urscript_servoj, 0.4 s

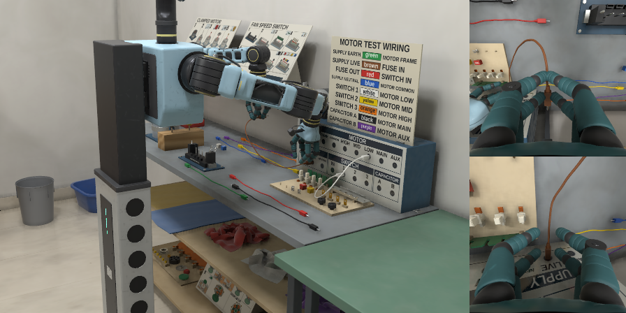R joints 72 21 -86 67 87 -70 -47, 553 -45 885, 0 28 -96, -3 96 28, 22, tips 19 -18 131, 19 19 131, -19 19 131, -19 -19 131. L joints 85 37 -82 103 87 -95 -23, 457 111 1018, 0 0 -100, 0 100 0, 0, tips 19 3 131, 19 -6 131, -19 -10 130, -19 11 130. Torso joints 740. Base. Camera -654 -1585 1437, 49 83 -27, 86 -51 1
servoj([1.2629, 0.3617, -1.4967, 1.1735, 1.5159, -1.2230, -0.8288]) # right
rq_move(206) # right
set_thumb([0.019, -0.018, 0.131]) # right
set_index([0.019, 0.019, 0.131]) # right
set_middle([-0.019, 0.019, 0.131]) # right
set_ring([-0.019, -0.019, 0.131]) # right
servoj([1.4894, 0.6390, -1.4394, 1.8050, 1.5267, -1.6637, -0.4080]) # left
rq_move(255) # left
set_thumb([0.019, 0.003, 0.131]) # left
set_index([0.019, -0.006, 0.131]) # left
set_middle([-0.019, -0.010, 0.130]) # left
set_ring([-0.019, 0.011, 0.130]) # left
set_torso([0.740])
set_base([0.000, 0.000, 0.0000])

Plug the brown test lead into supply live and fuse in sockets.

servoj([1.4533, 0.6152, -1.5181, 1.6718, 1.5255, -1.4767, -0.5347]) # right
rq_move(209) # right
set_thumb([0.019, -0.019, 0.132]) # right
set_index([0.019, 0.018, 0.131]) # right
set_middle([-0.019, 0.019, 0.132]) # right
servoj([1.4269, 0.4640, -1.4383, 1.6222, 1.4821, -1.5462, -0.4116]) # left
set_thumb([0.019, -0.023, 0.112]) # left
set_index([0.019, 0.032, 0.101]) # left
set_middle([-0.019, 0.026, 0.104]) # left
set_ring([-0.019, -0.025, 0.104]) # left
set_base([0.000, 0.000, 0.0001])
